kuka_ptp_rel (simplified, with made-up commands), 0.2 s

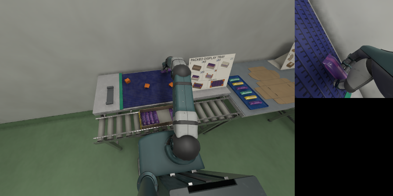R joints 10 67 54 18 -28, 822 -137 901, 7 -30 -95, 98 21 0, 29, tips 15 23 124, 21 67 125, 4 68 125. Torso joints 670. Base. Head -7 56. Camera 11 164 1610, 56 -7 -83, -12 -99 0

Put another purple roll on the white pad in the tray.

PTP_REL {A1 0.05, A2 -6.54, A3 6.41, A4 2.73, A5 4.47}
GRIP(14.3)
